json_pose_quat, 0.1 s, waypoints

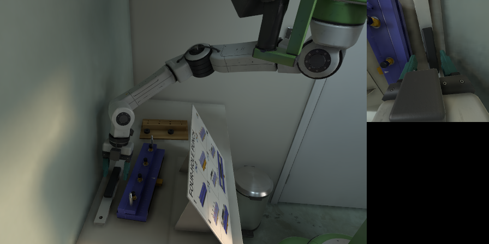R 822 351 57, -2 28 -96, 89 44 10, 61. Base. Camera 303 832 769, 39 -72 -57, -86 -51 5
{"arm": {"position": [0.822, 0.351, 0.057], "rotation": [0.084, -0.519, -0.843, -0.112], "gripper": 0.061}, "base": [0.000, 0.000, 0.000]}

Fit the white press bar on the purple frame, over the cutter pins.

{"arm": {"position": [0.822, 0.352, 0.055], "rotation": [0.083, -0.519, -0.843, -0.112]}}
